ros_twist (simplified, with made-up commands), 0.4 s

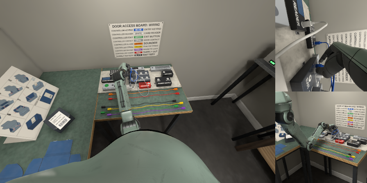R 770 250 921, 59 -43 -69, 72 67 19, 11, tips 20 35 149, 21 78 150, 8 53 87, -13 49 78. Base. Head 14 53. Camera 102 18 1567, 58 14 -80, 23 -97 0

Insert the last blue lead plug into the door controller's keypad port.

twist: {linear: {x: -0.032, y: 0.022, z: 0.039}, angular: {x: 0.02, y: 0.00, z: 0.00}}
gripper: {position: 0.012}
thumb: {thumb_x: -0.003, thumb_y: 0.004, thumb_z: 0.000}
index: {index_x: 0.000, index_y: -0.009, index_z: 0.003}
middle: {middle_x: -0.002, middle_y: -0.002, middle_z: 0.005}
ring: {ring_x: 0.000, ring_y: 0.000, ring_z: 0.000}
cmd_vel: {linear: {x: 0.000, y: 0.000}, angular: {z: 0.002}}
head: {pan: 0.00, tilt: 0.00}
